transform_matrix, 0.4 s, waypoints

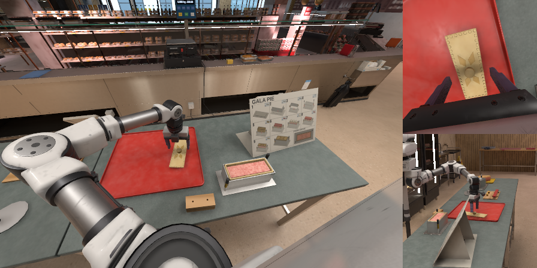R 716 -93 918, 1 0 -100, -41 -91 0, 88. Base. Camera 247 -31 1439, 67 -27 -69, -37 -93 0
matrix: 0.914 -0.405 0.007 0.716 -0.405 -0.914 -0.001 -0.093 0.006 -0.002 -1.000 0.918; gripper: 0.088
base: 0.000 0.000 0.000

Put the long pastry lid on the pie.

matrix: 0.915 -0.404 0.010 0.715 -0.404 -0.915 -0.003 -0.092 0.010 -0.001 -1.000 0.882; gripper: 0.081
